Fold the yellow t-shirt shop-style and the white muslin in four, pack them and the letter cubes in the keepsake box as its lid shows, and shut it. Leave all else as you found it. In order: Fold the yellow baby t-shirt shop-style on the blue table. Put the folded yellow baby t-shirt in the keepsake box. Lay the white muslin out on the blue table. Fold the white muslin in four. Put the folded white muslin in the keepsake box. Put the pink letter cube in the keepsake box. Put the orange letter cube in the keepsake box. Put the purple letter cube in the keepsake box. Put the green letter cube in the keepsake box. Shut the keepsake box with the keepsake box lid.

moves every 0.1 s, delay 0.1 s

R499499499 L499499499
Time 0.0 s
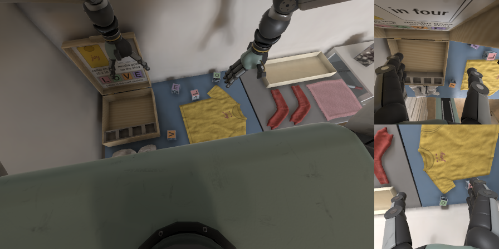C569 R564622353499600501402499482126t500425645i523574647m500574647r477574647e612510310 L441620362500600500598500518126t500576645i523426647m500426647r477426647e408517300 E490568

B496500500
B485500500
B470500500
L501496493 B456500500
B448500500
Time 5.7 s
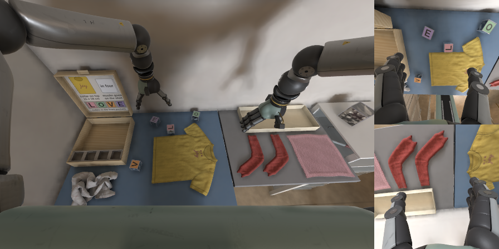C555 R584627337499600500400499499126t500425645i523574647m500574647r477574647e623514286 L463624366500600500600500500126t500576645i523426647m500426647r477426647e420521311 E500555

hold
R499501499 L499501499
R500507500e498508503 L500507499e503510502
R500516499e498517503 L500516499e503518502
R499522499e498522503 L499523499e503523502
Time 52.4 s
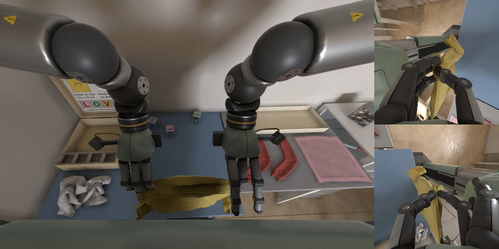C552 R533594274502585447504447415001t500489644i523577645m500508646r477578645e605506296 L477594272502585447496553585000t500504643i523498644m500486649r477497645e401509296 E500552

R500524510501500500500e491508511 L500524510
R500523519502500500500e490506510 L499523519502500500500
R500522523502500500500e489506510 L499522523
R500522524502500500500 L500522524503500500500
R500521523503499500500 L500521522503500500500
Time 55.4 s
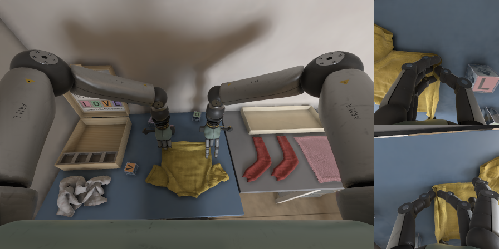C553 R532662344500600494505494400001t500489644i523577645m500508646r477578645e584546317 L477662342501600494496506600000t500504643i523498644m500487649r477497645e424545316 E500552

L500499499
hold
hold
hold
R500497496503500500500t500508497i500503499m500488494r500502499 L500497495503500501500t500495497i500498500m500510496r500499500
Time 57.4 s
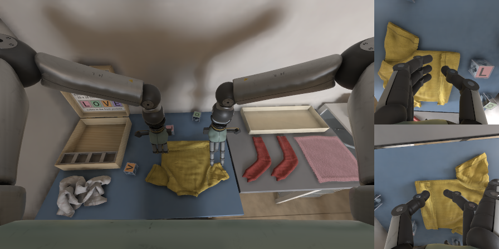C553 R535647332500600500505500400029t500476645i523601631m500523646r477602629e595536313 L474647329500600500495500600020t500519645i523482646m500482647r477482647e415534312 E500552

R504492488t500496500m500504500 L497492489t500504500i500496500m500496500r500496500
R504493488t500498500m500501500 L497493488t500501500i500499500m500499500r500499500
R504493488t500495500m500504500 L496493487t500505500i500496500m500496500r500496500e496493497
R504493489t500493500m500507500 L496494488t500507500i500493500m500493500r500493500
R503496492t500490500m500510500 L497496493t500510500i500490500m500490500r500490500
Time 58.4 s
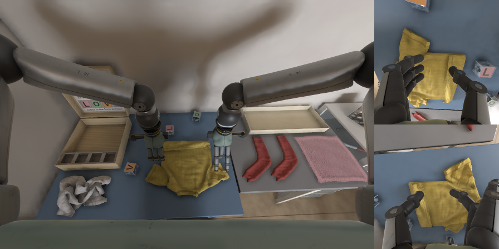C553 R538643326500600500505500400054t500463645i523601631m500535646r477602629e599533311 L472643323500600500495500600053t500536645i523465647m500465647r477465647e411531310 E500552

R499499499
R499499499
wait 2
Lt500503500i500496501m500497500r500496501
Lt500512503i500484501m500488503r500484501
Lt500523503i500455496m500475502r500455496
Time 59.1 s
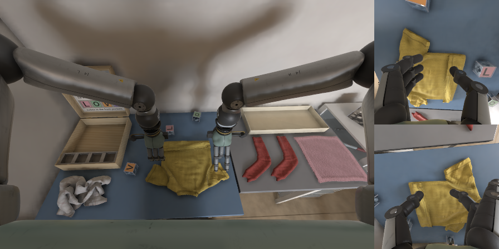C552 R537643326500600500505500400055t500463645i523601631m500535646r477602629e599533311 L472643323500600500495500600060t500539646i523460648m500462647r477460648e411531310 E500552

Lt500533500i500449490m500469500r500451491
Lt500529498i500453483m500472498r500452482
Li500473485m500483497r500475487
Li500485490r500487491
Lt500505498r500492494
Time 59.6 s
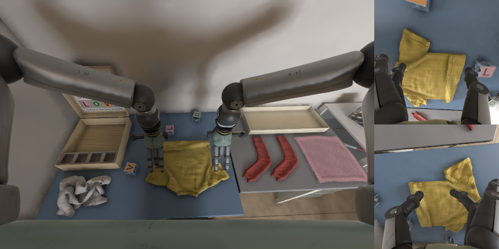C552 R537643326500600500505500400055t500463645i523601631m500535646r477602629e599533311 L472643323500600500495500600126t500573646i523401632m500427647r477403633e411531310 E500552

Li500496497
R498499502500496500500 L503500495500497500500t500502499i500499499
R494499507500490500500 L507500489500490500500
R492499510500486500500e487496505 L510500485501486500500
R491500511500485500500 L511500484501485500500
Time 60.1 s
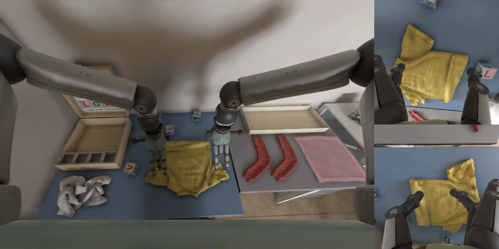C553 R535643329500600500520500402055t500463645i523601631m500535646r477602629e596533312 L475644318500600500480500598126t500576645i523398629m500426646r477397629e413532311 E500552

R491500511500485500500 L511500484500485500500
R491500510500485500500 L512501484500484500500
R491500509500485500500 L511501485500484500500
R490500509500484500500 L511501486500485500500
R490500508500485500500 L511502486500485500500
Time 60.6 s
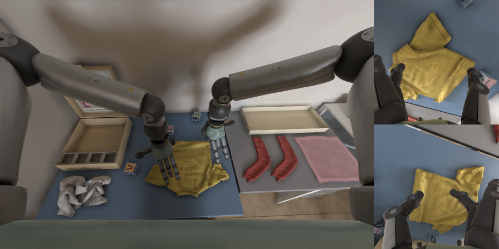C552 R529644335500600500548500412055t500463645i523601631m500535646r477602629e589532314 L482644310500600500452500588126t500576645i523397629m500426646r477397629e418535314 E500552

R490500507501485500500 L511503486500485500500
R490500506501485500500 L512503487500485500500
R490500505500485500500 L511502488500485500500e513504504
R489500504500485500500 L511503489500484500500e512504504
R489500503500485500500 L511503490500485500500
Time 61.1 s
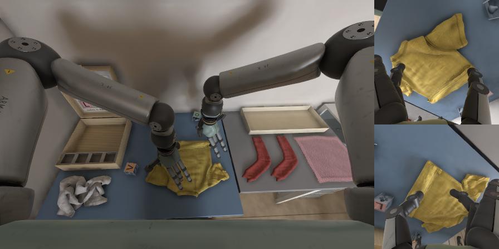C552 R523644339500600500571500430055t500463645i523601631m500535646r477602629e582531316 L488647304500600500428500570126t500576645i523397629m500426646r477397629e425539316 E500552

R490501502500485500500t500498500m500502500 L511504490500485500500t500498501m500502501
R490501501500485500500e485497502 L511504490500485500500t500495502i500502501m500508503r500501501
R489501501500485500500t500497500m500503500 L511505490500485500500t500498500i500500499m500502500r500501500
R488502501500484500500t500497500m500503500 L511507491501485500500t500496499i500499499m500503499
R488503500500485500500t500497500m500503500 L511509491501485500500t500497499i500498499m500501498
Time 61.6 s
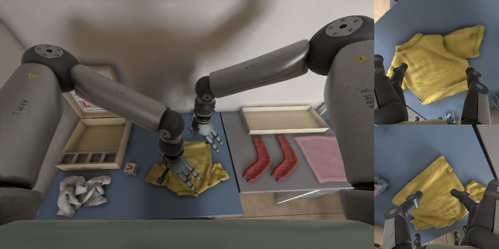C552 R518645340500600500587500451059t500461645i523601631m500538646r477602629e574530317 L494649300500600500413500549124t500572646i523398629m500431647r477400631e432543318 E500552

R488504500500485501500t500496500m500504500 L511511491500484500500t500497499m500503499
R488504500500485501500t500497500m500503500 L511512492500485500500t500496500m500504500
R488504500500485500500t500495500m500504500 L511513492500485500500t500496500m500504500
R487504500500485500500t500497500 L511513493500485500500t500496500m500505500r500495496e514511501
R487505499500485500500t500495500m500505500 L511514493500485500500t500497500m500504500e512513501
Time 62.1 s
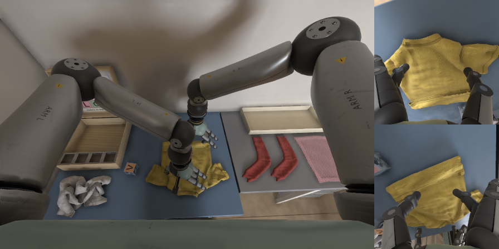C552 R510648340500600500598500481069t500456645i523601630m500543646r477602629e567530318 L500657296499600500402500518111t500566645i523397629m500437647r477401632e440550319 E500552

R487506498500484500500t500497500m500502500 L511516494501485500500t500497500m500505500e512518500
R487506499501484500500t500495500m500505500 L511516494501485500500t500497500m500504500e511516500
R489504500501488500500e489507502 L508512495500488500500t500497500
Rm500503500e497505501 L504505497t500497500
R499500499 Lt500497500
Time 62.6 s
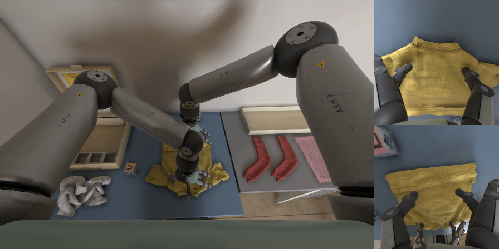C552 R506650340500600500600500501079t500451645i523601630m500548646r477602629e561532318 L504663294499600500400499499103t500562645i523397629m500442647r477398630e446558319 E500552

Lt500498500i500501501m500506500
Lt500500499i500501500m500501500
Lt500500499m500502500
L500500499i500499499m500496500
L500503499i500496496
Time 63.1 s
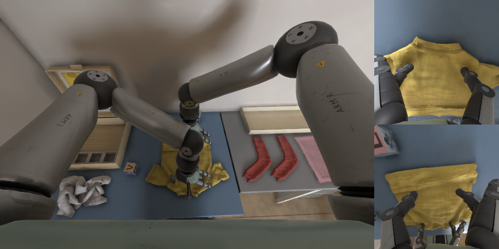C552 R506650340500600500600500501079t500451645i523601630m500548646r477602629e561532318 L504663294499600500400499499100t500561645i523401632m500443647r477398630e446557319 E500552

L500506499i500496496
L500507499t500503500m500496500
L500506499t500501500i500498498m500499500
L500504499t500504500m500496500
Lt500504500i500498498m500496500
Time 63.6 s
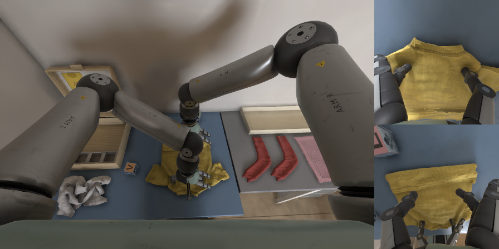C552 R506650340500600500600500501079t500451645i523601630m500548646r477602629e561532318 L505666294500600500400500499107t500563645i523401632m500439647r477398630e446560319 E500552

hold
Lm500497500
L500501499m500498500
Li500497498m500498500
Lt500502501m500496500
L500500499i500496496
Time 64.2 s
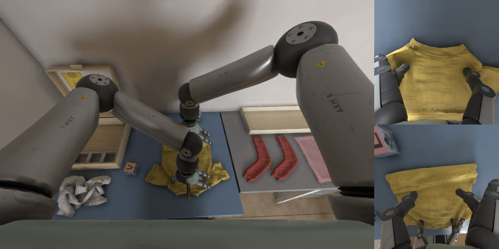C552 R506650340500600500600500501079t500451645i523601630m500548646r477602629e561532319 L505666294500600500400500499114t500566645i523401632m500435647r477398630e445560319 E500552

Lt500502500i500497497
Lt500502500m500498500
L500501496
L500500494t500503499m500498499
L500500492
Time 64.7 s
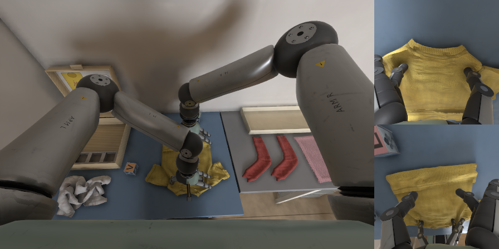C552 R506650340500600500600500501079t500451645i523601630m500548646r477602629e561532318 L504666293500600500400500499119t500568645i523398629m500432647r477398630e446560319 E500552

L500501492m500498500
L500500492t500502500
L500500491500500500500t500502500
L500500491t500502500
L500501492t500502500
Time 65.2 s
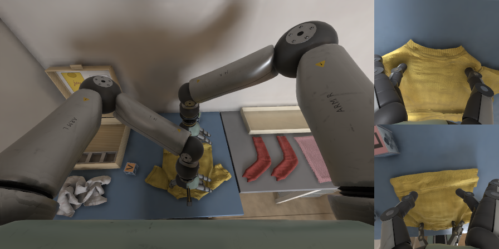C552 R506650340500600500600500501079t500451645i523601630m500548646r477602629e561532318 L505666289500600500400500499123t500571645i523398629m500430647r477398630e447561319 E500552

L500501492
L499500491t500502500
L499501491
L500501491m500499500
L500500492
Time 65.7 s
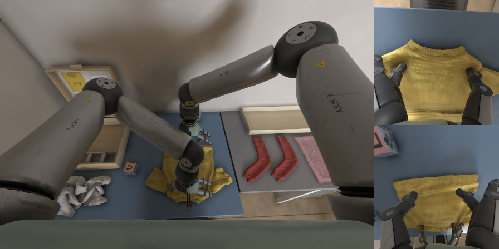C552 R506650340500600500600500501079t500451645i523601630m500548646r477602629e561532318 L505666285500600500400500499125t500572645i523398629m500430646r477398630e449562319 E500552

L500501492t500501500
L500501491
L500500491t500502500m500499500
L500500492
L500501492
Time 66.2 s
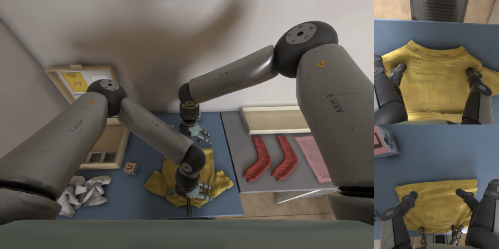C552 R506650340500600500600500501079t500451645i523601630m500548646r477602629e561532319 L505666281500600500400500499126t500573645i523398629m500429647r477398630e451563318 E500552

hold
L500500497m500499500
hold
Lm500499500
Lt500499500
hold
R500499498t500499500m500501500
R502501492t500497500m500503500
R504503485t500499500m500501500
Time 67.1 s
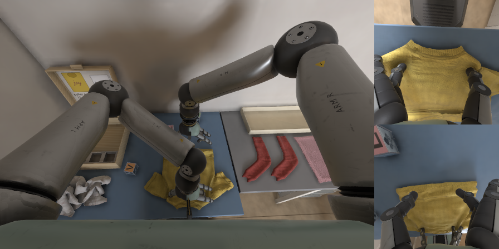C552 R506650340500600500600500501080t500450645i523601630m500548646r477602629e561532318 L505666280500600500400500499126t500573645i523398629m500429647r477398630e451564318 E500552

R504505483t500496500m500504500
R503506483t500499500m500501500
R503507485499500500500t500495500m500504500
R503508487t500499500m500501500
R502509489t500496500m500504500
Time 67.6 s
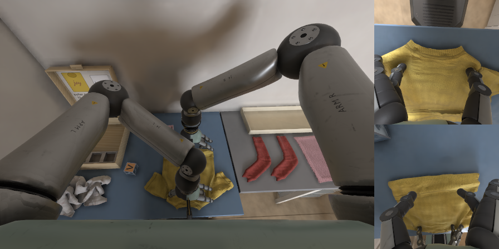C552 R508654332500600500600500501087t500447645i523601630m500552647r477602629e563534319 L505666280500600500400500499126t500572645i523398629m500429647r477398630e451564318 E500552

R502510489t500494500m500506500
R502511490
R501513492 Lt500501499
R501514494
R501514495
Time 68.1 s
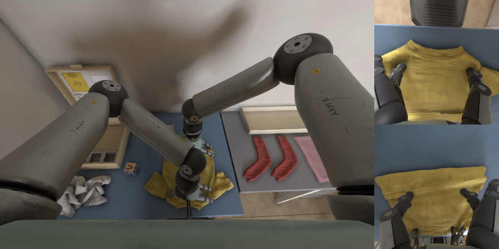C552 R508661327500600499600500501098t500441645i523601630m500557647r477602629e563539320 L505666280500600500400500499126t500573645i523398629m500429647r477398630e451564318 E500552

R500508496 Lt500501500
hold
hold
hold
R500501499 Lm500500499
R500503499
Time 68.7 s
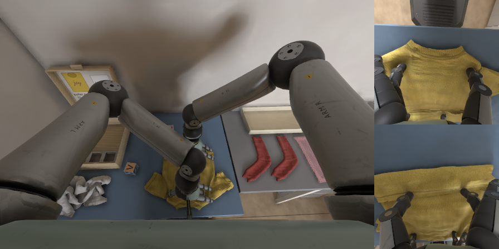C552 R509664326500600499600500501099t500441645i523601630m500558647r477602629e563541320 L505666280500600500400500499126t500573645i523398629m500429647r477398630e451564318 E500552

R500503499
hold
R500500499 L500501499m500499500
hold
R500500503 Lt500499500
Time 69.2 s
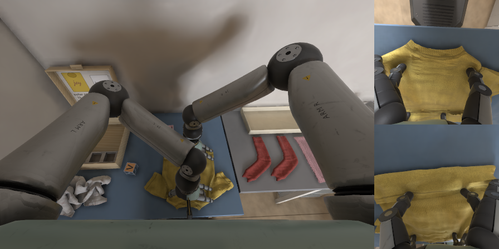C552 R509665326500600499600500501099t500441645i523601630m500558647r477602629e562542320 L505666280500600500400500499126t500573645i523398629m500429646r477398630e451564318 E500552

R500500506 Lm500500501
R500500508
R500500508
R500500507
R500500508t500499499 L500500499
